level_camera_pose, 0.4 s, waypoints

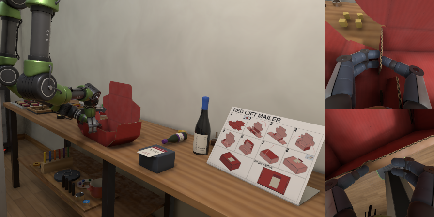R -359 400 1313, 6 100 6, 41 3 -91, 45, tips 0 -31 129, 12 31 131, -12 31 131. L -355 420 1514, 67 49 56, 64 -1 -77, 0, tips 0 8 129, 12 -7 131, -12 -7 129. Base. Camera 463, 1 19 98, 100 -7 0
R410600578506600506541503409045t500500500i500500500m500500500 L411605628567549556564499423000t500500500i500500500m500500500 B500500500

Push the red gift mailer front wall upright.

R410595573506600506541503409047t500498501 L411606628568547557564500423000t500489493i500510493m500511494
